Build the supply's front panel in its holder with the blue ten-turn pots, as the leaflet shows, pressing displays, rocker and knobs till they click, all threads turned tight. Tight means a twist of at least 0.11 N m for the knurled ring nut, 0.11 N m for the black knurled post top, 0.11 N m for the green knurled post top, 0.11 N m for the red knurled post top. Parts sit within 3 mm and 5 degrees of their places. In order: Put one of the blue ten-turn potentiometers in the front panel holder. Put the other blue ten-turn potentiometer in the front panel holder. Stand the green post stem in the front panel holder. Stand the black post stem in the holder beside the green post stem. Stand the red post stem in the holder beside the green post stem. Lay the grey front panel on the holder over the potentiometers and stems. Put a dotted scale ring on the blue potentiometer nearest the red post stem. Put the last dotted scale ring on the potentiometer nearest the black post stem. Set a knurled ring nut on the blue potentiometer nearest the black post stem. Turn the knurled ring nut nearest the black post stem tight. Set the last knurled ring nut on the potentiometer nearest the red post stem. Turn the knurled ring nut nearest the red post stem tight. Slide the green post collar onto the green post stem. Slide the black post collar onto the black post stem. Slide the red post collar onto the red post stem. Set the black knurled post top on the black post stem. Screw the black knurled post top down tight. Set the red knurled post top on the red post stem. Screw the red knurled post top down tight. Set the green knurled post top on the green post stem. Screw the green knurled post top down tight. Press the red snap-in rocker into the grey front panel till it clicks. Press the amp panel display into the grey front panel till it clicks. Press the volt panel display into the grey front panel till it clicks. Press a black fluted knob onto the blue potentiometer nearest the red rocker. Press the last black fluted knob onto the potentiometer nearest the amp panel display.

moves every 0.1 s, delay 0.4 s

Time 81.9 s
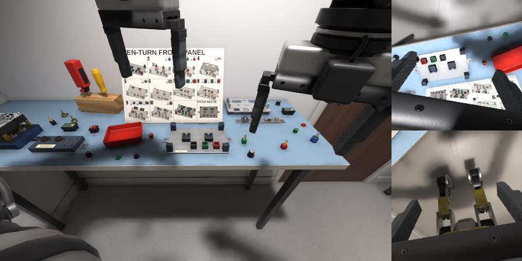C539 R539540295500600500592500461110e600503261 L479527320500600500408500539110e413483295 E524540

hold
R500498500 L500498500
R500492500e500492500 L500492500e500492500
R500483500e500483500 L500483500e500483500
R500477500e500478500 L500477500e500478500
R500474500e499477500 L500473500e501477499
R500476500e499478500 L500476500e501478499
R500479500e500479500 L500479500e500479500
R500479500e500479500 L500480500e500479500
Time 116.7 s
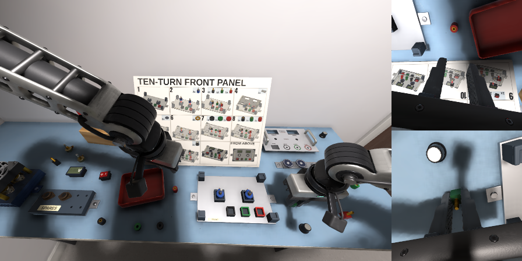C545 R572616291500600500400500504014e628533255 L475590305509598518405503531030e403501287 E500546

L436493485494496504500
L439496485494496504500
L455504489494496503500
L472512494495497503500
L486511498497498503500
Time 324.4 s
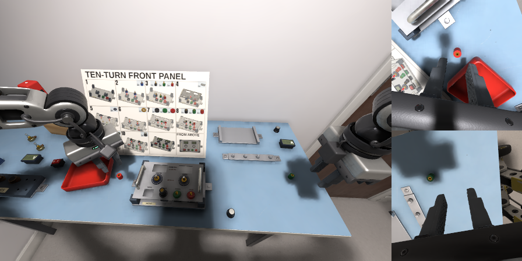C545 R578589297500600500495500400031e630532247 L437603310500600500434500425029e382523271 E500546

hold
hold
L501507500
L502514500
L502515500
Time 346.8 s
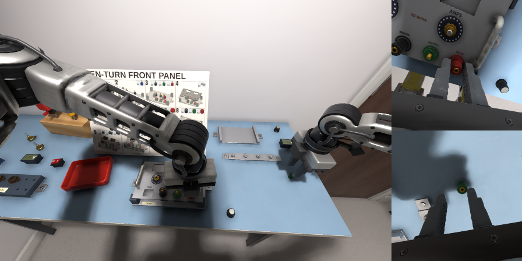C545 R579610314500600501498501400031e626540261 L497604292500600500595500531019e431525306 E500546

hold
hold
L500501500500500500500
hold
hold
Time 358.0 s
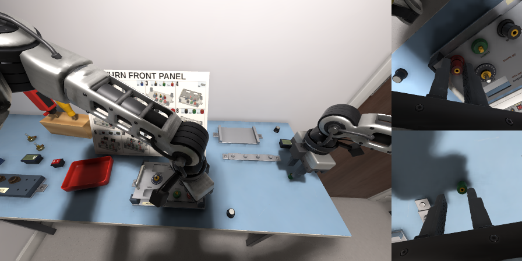C545 R579610314500600500498500400031e626540261 L497605292500600500420500560019e434518306 E500546

L500500500500449500500
L500500500500448500500
L500500500500452500500
L500500500500470500500
hold
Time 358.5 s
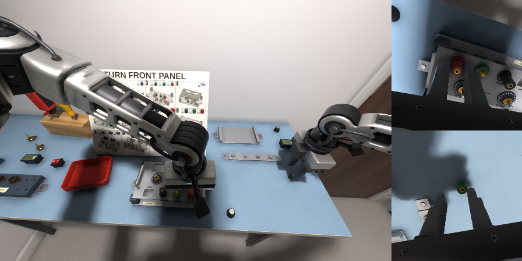C545 R579610314500600500498500400031e626540261 L497605292500600500403500477019e433519306 E500546

hold
L500500500500500500500
hold
L500500500500500500487
hold
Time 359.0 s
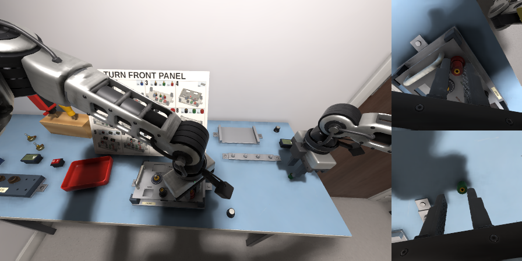C545 R579610314500600500498500400031e626540261 L497605292500600500423500436019e433520306 E500546

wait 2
L500500500500504500500
L500500500500522500500
L500500500500539500500e501495500
L500500500500490500500
hold
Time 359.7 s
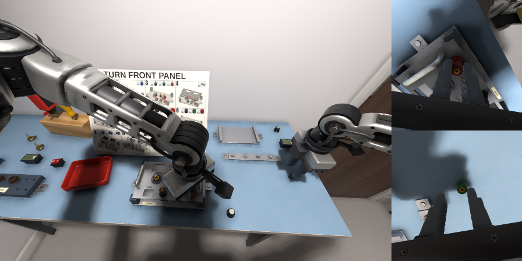C545 R579610314500600500498500400031e626540261 L497605292500600500422500437014e433520306 E500546

hold
hold
hold
L500500500500518500500
L500500500500536500500
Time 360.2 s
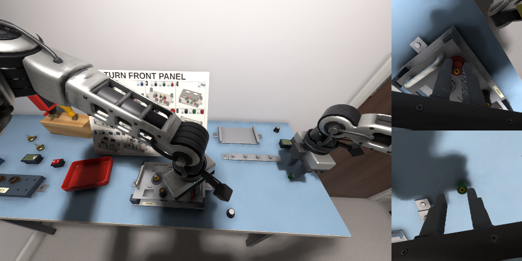C545 R579611314500600500498500400031e626540261 L497605292500600500421500439014e433520306 E500546

L500500500500543500500
L500500500500543500500
L500500500500543500500
L500500500500542500500
L500500500500543501500
L500500500500541501500
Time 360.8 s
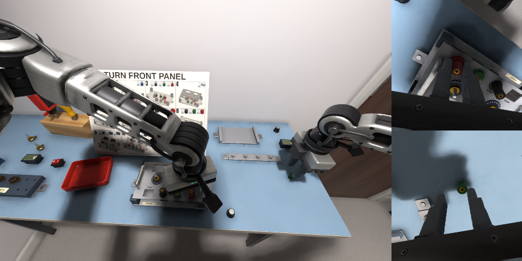C545 R579610314500600500498500400031e626540261 L497605292500600500401500485015e433520306 E500546

L500500500500526500500
hold
hold
hold
L501500500500500500510
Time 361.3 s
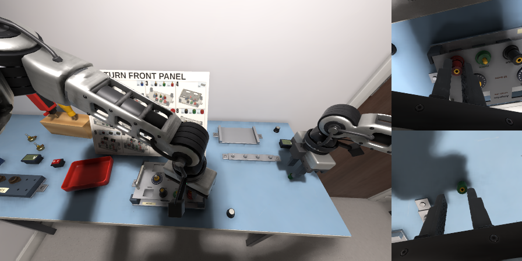C545 R579610314500600500498500400031e626540261 L497605292500600500418500558015e433519306 E500546

L501500500500500500505
hold
hold
hold
hold
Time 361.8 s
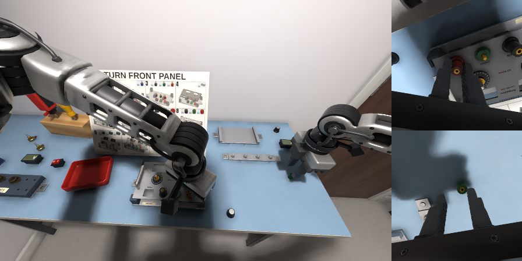C545 R579610314500600500498500400031e626540261 L497605292500600500419500558019e433519306 E500546

hold
hold
L499500500500500500487
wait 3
L500499500500510500500
L500499500500528501500
L500499500500541501500e504494499
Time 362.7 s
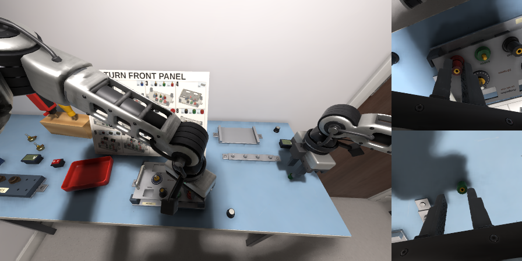C545 R579610314500600500498500400031e626540261 L497605292500600500419500558014e433519306 E500546

L501499500500545500500
L500499500499546500500
L500499500499546500500
L500499500500536500510
L500499500500518500504
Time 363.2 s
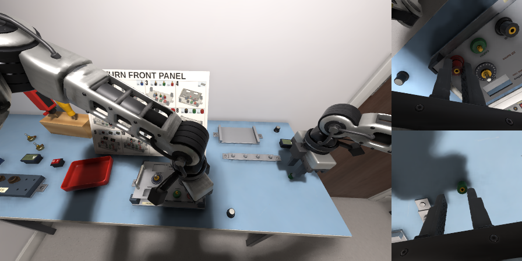C545 R579610314500600500498500400031e626540261 L497604292500600500466500594015e434517305 E500546

L500500500500492500500
L500500500500466500500
L500500500500450500500e501499500
L500500500500445500500
L500501500500445500500
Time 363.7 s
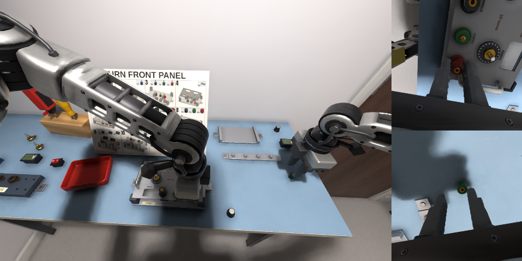C545 R579610314500600501498501400031e626540261 L497604292500600500493500600019e433517306 E500546

L500501500500445500500
L500500500500445500500e500500500
L500500500500445500500
L500500500500445501500
L500500500500445500500
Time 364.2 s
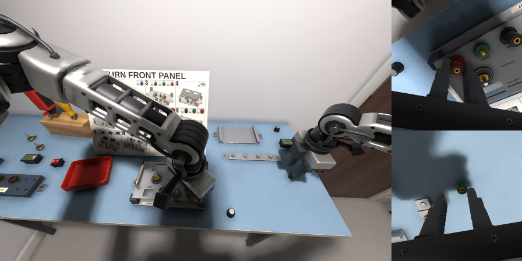C545 R579610314500600500498500400031e626540261 L497604292500600499417500555019e433519306 E500546

L500500500501445500500
L500500500501445500500e500500500
L500500500500457500500
L500500500500479500500
L500500500500494500500
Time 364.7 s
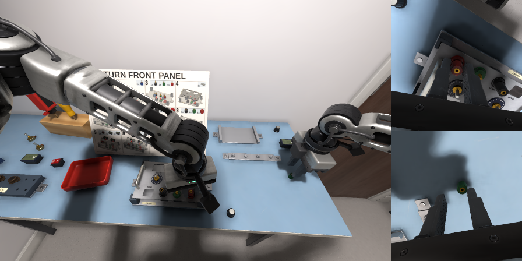C545 R579610314500600500498500400031e626540261 L497604292500600500410500457019e433520306 E500546

hold
hold
L500500500500501500488
hold
hold
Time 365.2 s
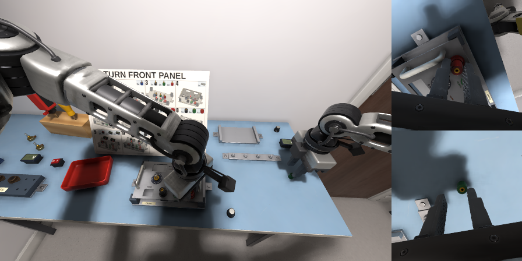C545 R579610314500600500498500400031e626540261 L497604292500600500434499425019e433519306 E500546

hold
L500500500500512500500
L500500500500534500500
L500500500499550500500
L500500500500491500500
hold
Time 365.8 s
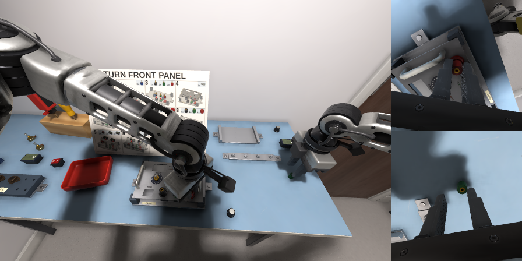C545 R579610314500600500498500400031e626540261 L497604292500600500432499427014e433519306 E500546

hold
L500500500500499500500
hold
L500500500500503500500
L500500500500519500500
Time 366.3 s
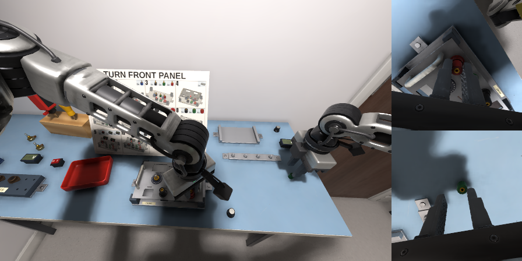C545 R579610314500600500498500400031e626540261 L497604292500600500423500436014e433520306 E500546

L500500500500536500500e501496500
L500500500500544500500
L500500500500545500500
L500500500499545500500
L500500500499545501500
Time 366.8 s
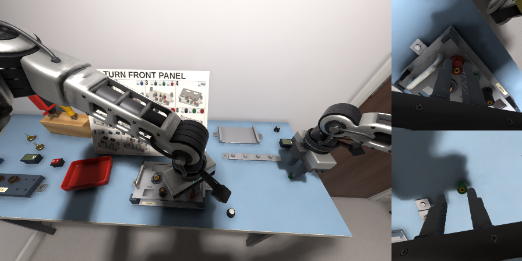C545 R579610314500600500498500400031e626540261 L497604292500600500409500459015e433520306 E500546

L500500500500545501500
L500500500500542500500e503496499
L500500500500526500500
L500500500500510500500
hold
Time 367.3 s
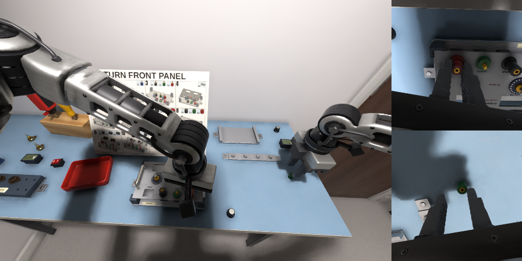C545 R579610314500600500498500400031e626540261 L497605292499600500408499540015e433519306 E500546

hold
hold
L500500500500500500510
L500500500500500500505
hold
hold
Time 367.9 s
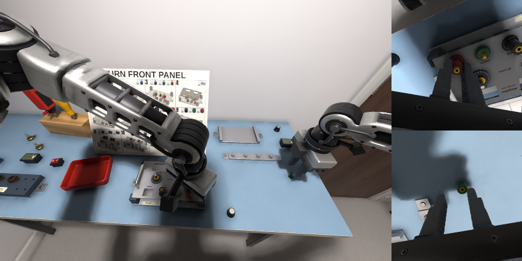C545 R579609314500600500498500400031e626540261 L497604292500600500420500560014e434517306 E500546

hold
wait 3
L500500500500500500487
hold
hold
hold
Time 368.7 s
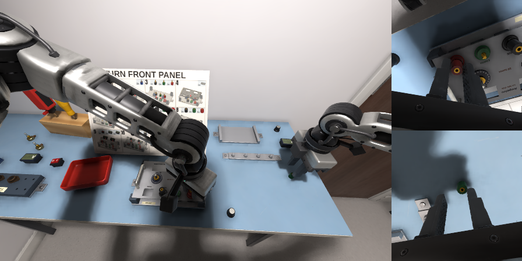C545 R579609314500600500498500400031e626540261 L497604292500600500420500560019e434517306 E500546

L500500500500510500500
L500500500500527500500
L500500500500539500500
L500500500500543500500
L500500500500545500500
L500500500500545500500e502496500
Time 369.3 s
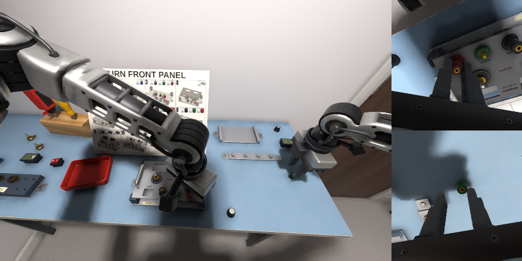C545 R579609314500600500498500400031e626540261 L497604292500600500432500574014e433518306 E500546

L499500500500534500510
L500500500500516500504
L500500500500492500500
L500500500500466500500
L500500500501449500500
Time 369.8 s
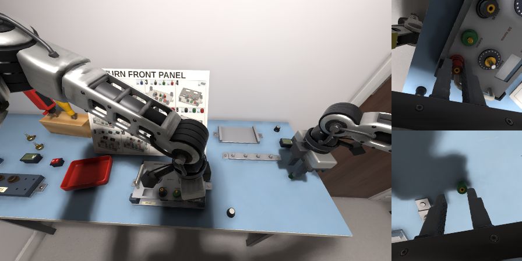C545 R579610314500600501498501400031e626540261 L497605292500600500502500600025e434517306 E500546

L500500500501444500500
L500500500500444500500e500500500
L500500500500444499500
L500500500500444499500
L500500500500444500500
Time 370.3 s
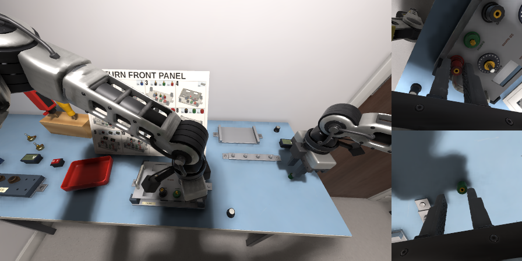C545 R579610314500600500498500400031e626540261 L497604292500600500444499583019e433519306 E500546

L500500500500444500500e501501500
L501500499500444500500
L500500499500444500500
L500500500500444499500
L500500501500457499500
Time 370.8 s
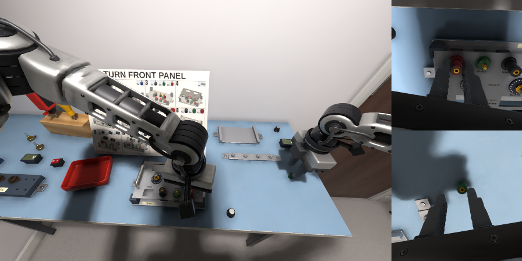C545 R579610314500600500498500400031e626540261 L497604292500600500400500492019e433519306 E500546

L500500500500479500500
hold
hold
hold
L500500500500501500488
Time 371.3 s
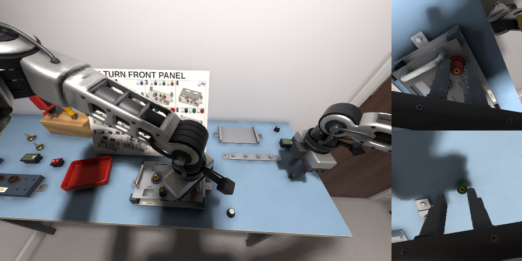C545 R579610314500600500498500400031e626540261 L497604292500600500436500423019e432521306 E500546

hold
L500500500500500500500
hold
L500500500500511500500
L500500500500530500500e501495500
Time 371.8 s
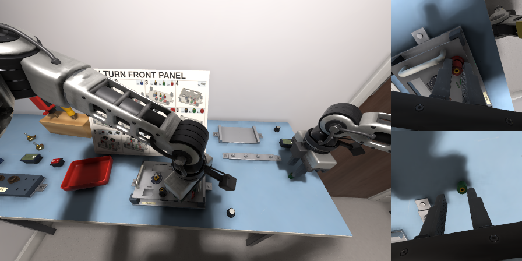C545 R579610314500600500498500400031e626540261 L497604292500600500437500422014e432521306 E500546

L500500500500543500500
L500500500500548500500
R500500500 L500500500500482500500
hold
hold
hold
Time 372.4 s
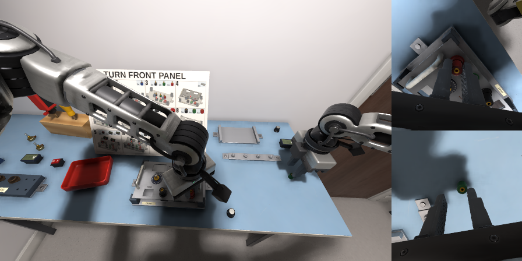C545 R579610314500600500498500400031e626540261 L497605292500600500409500458015e433520306 E500546

hold
L500500500500518500500
L500500500500536500500
L500500500500544500500e501495500
L500500500500544500500
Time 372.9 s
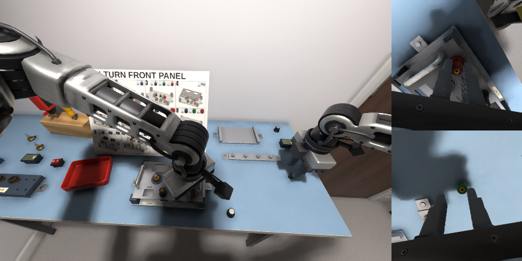C545 R579610314500600500498500400031e626540261 L497605292500600500422500437014e432521306 E500546

L500500500500544500500
L500500500500544500500
L500500500500544501500
L500500500500541501500
L500500500500526500500
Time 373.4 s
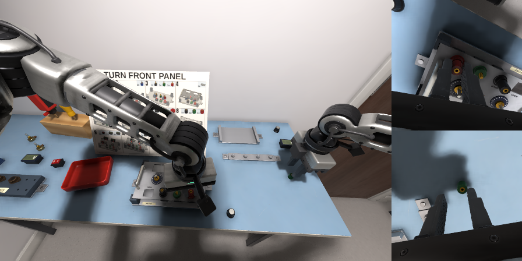C545 R579610314500600500498500400031e626540261 L497605292500600500400500499014e433520306 E500546

hold
hold
hold
L500500500500500500510
L500500500500500500505
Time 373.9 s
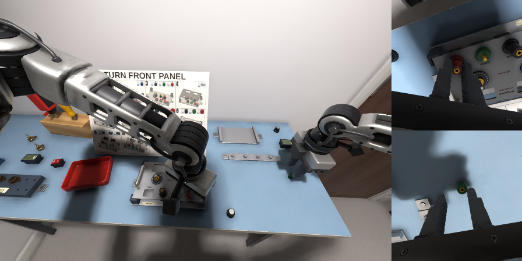C545 R579610314500600500498500400031e626540261 L497605292500600500419500558015e433519306 E500546

hold
hold
hold
hold
hold
